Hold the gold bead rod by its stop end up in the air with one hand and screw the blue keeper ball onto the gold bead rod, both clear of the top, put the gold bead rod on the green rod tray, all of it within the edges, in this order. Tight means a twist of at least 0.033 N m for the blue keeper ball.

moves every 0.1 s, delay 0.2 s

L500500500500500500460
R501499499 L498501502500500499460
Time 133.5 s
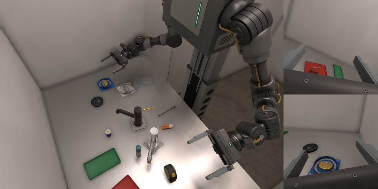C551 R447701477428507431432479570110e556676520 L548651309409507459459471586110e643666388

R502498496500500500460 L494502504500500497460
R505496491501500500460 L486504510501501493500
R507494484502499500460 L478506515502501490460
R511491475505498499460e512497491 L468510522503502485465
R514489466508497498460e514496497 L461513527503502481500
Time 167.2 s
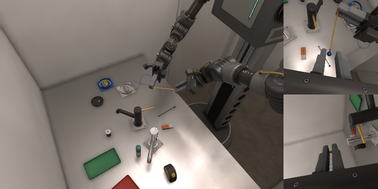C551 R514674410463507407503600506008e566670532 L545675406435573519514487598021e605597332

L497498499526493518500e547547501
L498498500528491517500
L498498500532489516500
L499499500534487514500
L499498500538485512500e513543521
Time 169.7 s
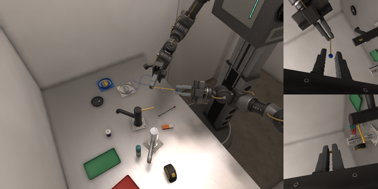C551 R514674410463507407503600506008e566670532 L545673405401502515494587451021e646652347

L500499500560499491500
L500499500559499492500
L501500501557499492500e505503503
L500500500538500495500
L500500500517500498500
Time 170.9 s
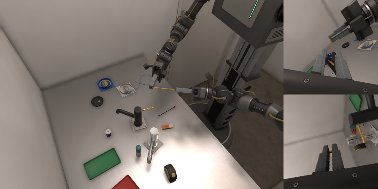C551 R514674410463507407503600506008e566670532 L544673405401501515511573567021e649654348

L500500500
hold
L500500500496500500500
L500500500478500503500
L500500500457501506500
L500500500444501508500e493497497
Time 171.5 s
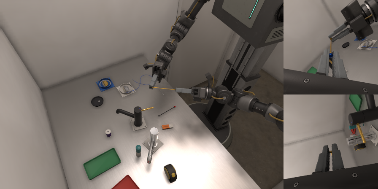C551 R514674410463507407503600506008e566670532 L544673405401502515511574566009e649654348

L500500500441501508500
L500500500440501509500
L500500501440501508500e494497498
L500499500441501508500
L500499500441501508500
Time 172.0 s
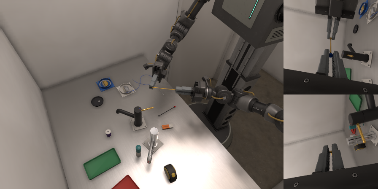C551 R514674409463507407503600506008e566670532 L544673405401501515498597478009e647652347

L500500500441501508500e494497498
L500500500441501509500
L500500500440501509500
L500501500440501508500e494498498
L500500500441501508500
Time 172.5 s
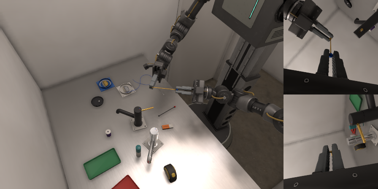C551 R514674409463507407503600506008e566670531 L544673405401501515487543411009e644651346

L500500500441501508500
L500500500441501509500e494497499
L500500501440501509500
L500499500441501509500
L500500500441500508500e494498499
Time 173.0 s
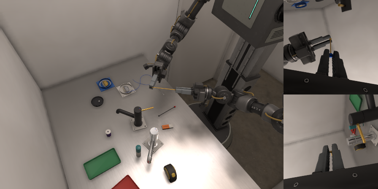C551 R514674409463507407503600506008e566670532 L544673405401501516487438423009e641649345

L500500500441500509500
L500500501441501509500
L500500500440501508500e494498499
L500500500440501508500
L500499500441501509500
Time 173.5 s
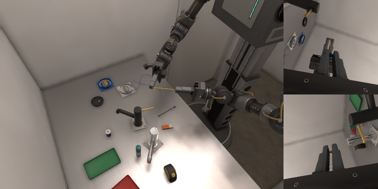C551 R514674410463507407503600506008e566670531 L544673405401501515499400501009e639649345

L500500500441501509500e494498499
L500500500441501509500
L500500500441501508500
L500500500440501508500e494497499
L501500500444501508500
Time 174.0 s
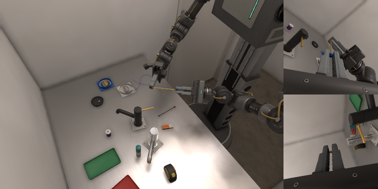C551 R514674410463507407503600506008e566670532 L544673405401501515512447584009e636647344

L500500500462501506500
hold
hold
hold
L501500500500500500510
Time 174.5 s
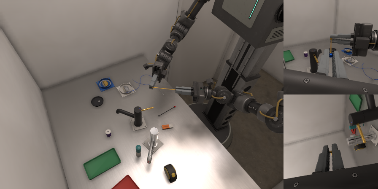C551 R514674410463507407503600506008e566670532 L544673405401502515515519597009e634647344

L501500500500500500507
hold
hold
L500499501512499498500
L500499501533499495500e501501501
L500500501551499493500
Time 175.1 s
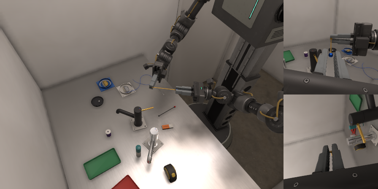C551 R514674410463507407503600506008e566670532 L544673405401502515515515598016e635647344

L500500500558499492500
L500500499559499492500e505502501
L500500500559499492500
L500500500559499492500
L500500500560499491500e505502501
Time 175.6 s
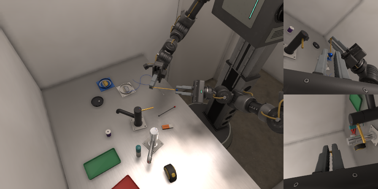C551 R514674410463507407503600506008e566670532 L544673405401501515510429570016e637648344

L500499500560499491500
L500499500558499491500
L500500500559499491500e505502501
L500500500559499492500
L500500500560499492500
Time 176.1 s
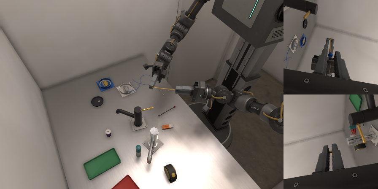C551 R514674410463507407503600506008e566670531 L544673405401502515496401488016e639649345

L500500501560499492500e505503501
L501500500559499492500
L501500501559499491500
L500500500558499491500e505501501
L500500500559499492500
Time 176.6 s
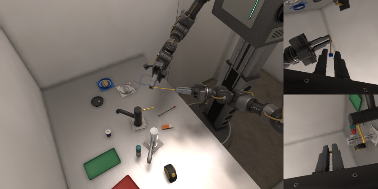C551 R514674410463507407503600506008e566670532 L544673405401501515485467407016e643650346

L500500500560499492500
L500500500559499492500e505502501
L500499500559499492500
L500500500560499491500
L500501501560500491500e505502501
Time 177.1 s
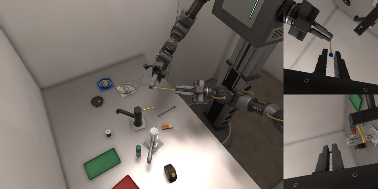C551 R514674410463507407503600506008e566670532 L544673405401501515489561422016e645651347

L500500500559499492500
L500500500559499492500
L500499500559499492500e505502502
L500499500560499492500
L501500500559499491500
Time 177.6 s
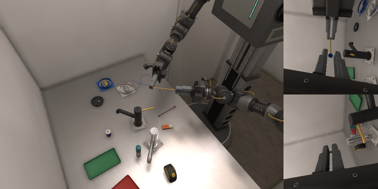C551 R514674410463507407503600506008e566670532 L544673405401501515503599510016e648653348

L501501500548499493500e504502501
L500500500526500496500
hold
hold
hold
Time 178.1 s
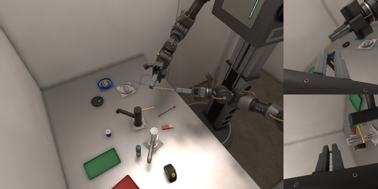C551 R514674410463507407503600506008e566670532 L544673405401502515512573567016e649653348

hold
L500500500500500501484
hold
hold
hold
L500500500496500500500
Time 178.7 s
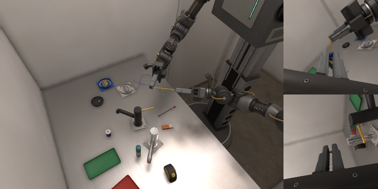C551 R514674410463507407503600506008e566670532 L544673405401501515511574567009e649653348

L500500500478500503500
L500500500457500506500
L500500500444501508500e494497498
L500500500442501508500
L500500500441501508500
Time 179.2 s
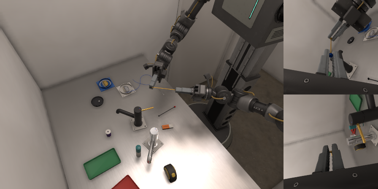C551 R514674410463507407503600506008e566670532 L544673405401501515505596526009e648653348

L500500500441501508500e494497498
L500500501441501508500
L500500500440501508500
L500500500441501508500e494498498
L500500500441501509500
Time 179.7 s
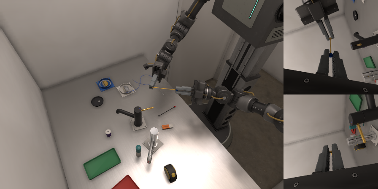C551 R514674410463507407503600506008e566670531 L544673405401502515492581441009e646652347

L500500500441501509500e492497498
L500500500441501508500
L500500500441501508500
L500500500441500508500e494498499
L500500500440500509500
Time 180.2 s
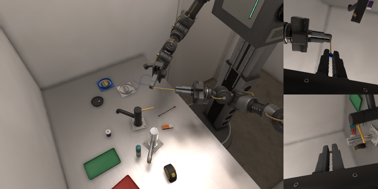C551 R514674409463507407503600506008e566670532 L544673405401502516484493401009e643650346

L500500500440501509500
L500500500440501508500e494497498
L500500500440501508500
L500499501441501509500
L500500500441501509500e494498499
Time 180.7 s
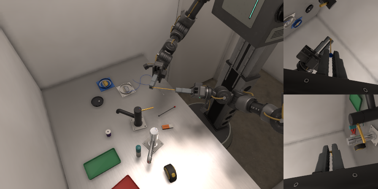C551 R514674409463507407503600506008e566670531 L544673405401502515492408463009e640649345

L500500500441501509500
L500500500441501508500
L500500500440501509500e494498499
L501500500441501509500
L500500500441501509500
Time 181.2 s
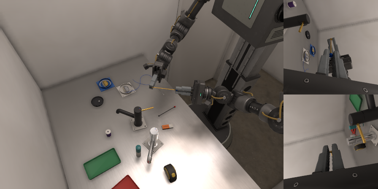C551 R514674409463507407503600506008e566670531 L544673405401502515507418557009e637648344

L500499500441501508500e494497500
L500500500440501508500
L500500500445501508500
L500500500463501506500
L500499500484500503500
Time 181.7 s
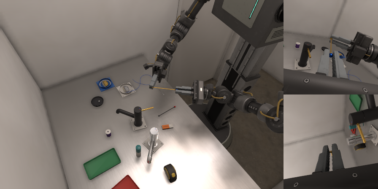C551 R514674410463507407503600506008e566670532 L544673405401502515515495599009e635647344

L501500500
hold
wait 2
L500500500500500499510
L500500500500500500507
hold
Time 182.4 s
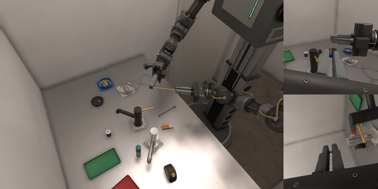C551 R514674409463507407503600506008e566670531 L544673405401501515515518597009e635647344

L500500500500500500500
L500500500503500499500e497498499
L500500500522500497500e499499500
L500500501543499494500
L500500501556499492500
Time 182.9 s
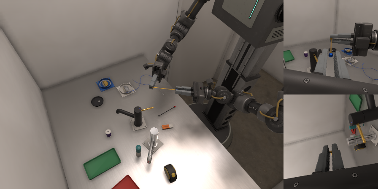C551 R514674410463507407503600506008e566670532 L544674405401502515515515598016e634646344

L501499500558499491500e505502500
L501499500559499491500
L500500500559499492500
L500500500559499492500e505503501
L500500500559499492500
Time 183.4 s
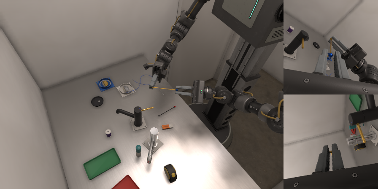C551 R514674410463507407503600506008e566670531 L544673405401502515511436576016e637647344

L500499500559499491500
L500500500559499491500e505502501
L500500500559499491500
L501501501559499492500
L500500500560499492500e505502502
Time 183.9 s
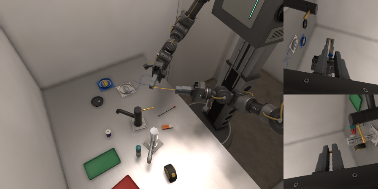C551 R514674410463507407503600506008e566670532 L544673405401502515497401488016e639649345

L500499500560499492500
L500499500559499491500
L501501500559499491500e505502501
L500500500559499492500
L500500501559499492500
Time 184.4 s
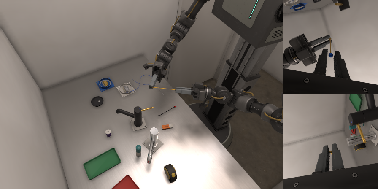C551 R514674410463507407503600506008e566670532 L544673405401502515485467407016e643650346

L500500501559499491500
L500499500559499491500e504501500
L500500500559499492500
L500500500559499492500
L500500500560499492500e505502502
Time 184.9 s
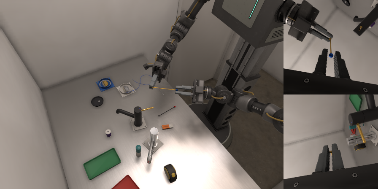C551 R514674410463507407503600506008e566670531 L544673405401502515489553416016e645651346

L500500500559499492500
L500500500559499492500
L500500500559499492500e506503502
L500499500559499492500
L501500500556499492500
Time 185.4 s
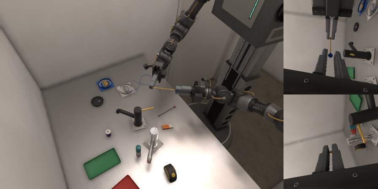C551 R514674410463507407503600506008e566670532 L544674405401502515502600500016e647653348

L501500500538500495500
L500500500516500498500
L500500500
hold
hold
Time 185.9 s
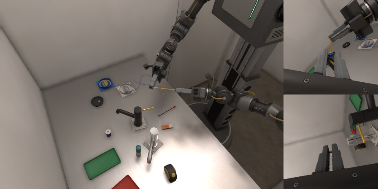C551 R514674410463507407503600506008e566670532 L544673405401501515511574567016e650654349

L500500500
L500500500500500500484
hold
hold
hold
L500500500496500500500e496498498
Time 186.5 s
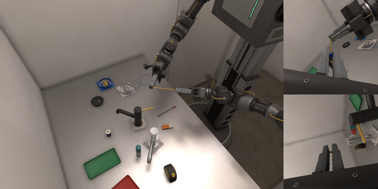C551 R514674410463507407503600506008e566670532 L544673405401501515511574566009e650654349

L500500500478500503500e494497497
L500500500457501506500
L499500500444501508500
L500500500441501508500
L500500500441501508500e493497497
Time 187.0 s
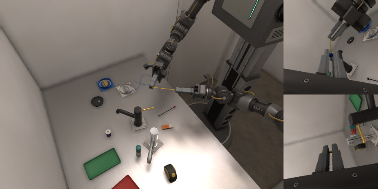C551 R514674410463507407503600506008e566670532 L544674405401502515507593535009e648653348

L500500501440501508500
L499500500440501508500
L500500500441501508500e494497498
L500500500441501508500
L500500500441501508500
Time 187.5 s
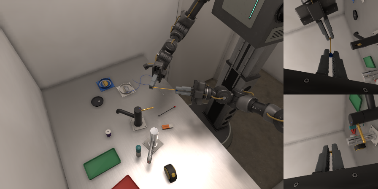C551 R514674410463507407503600506008e566670531 L544674405401502515491574433009e645652347

L500500500441501508500e494497498
L500500501442501508500
L500500500441501508500
L500500500441501508500e494497498
L500500500441501508500
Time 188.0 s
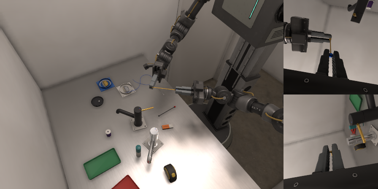C551 R514674409463507407503600506008e566670531 L544674405401501515485483403009e643650346

L500500500441501509500
L500500500441501509500e493498499
L500500500440501509500
L500500501440501508500
L500500500441500508500e494498500
